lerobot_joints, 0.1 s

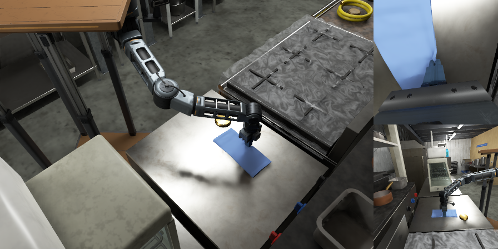R joints 64 77 -95 62 -96 77 -134, 874 -371 20, 5 4 -100, 73 68 7, 2. Torso joints 407. Camera 660 -1140 1110, -6 63 -78, 100 4 -4
{"j1.pos": 64.2, "j2.pos": 77.3, "j3.pos": -95.1, "j4.pos": 61.9, "j5.pos": -96.3, "j6.pos": 76.6, "j7.pos": -134.3, "grip.pos": 3, "t1.pos": 406.6}

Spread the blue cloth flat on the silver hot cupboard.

{"j1.pos": 67.9, "j2.pos": 76.0, "j3.pos": -93.2, "j4.pos": 63.8, "j5.pos": -94.5, "j6.pos": 74.6, "j7.pos": -137.0, "grip.pos": 2, "t1.pos": 406.4}
